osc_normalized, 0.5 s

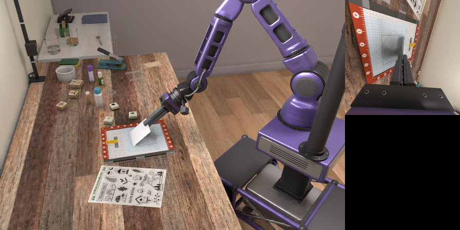R 448 347 64, 42 64 -64, 35 53 77, 2. Camera -277 990 795, 55 -60 -58, -73 -68 0

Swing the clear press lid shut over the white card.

[-0.028, -0.044, -0.097, -0.004, -0.003, -0.006, 0.68]
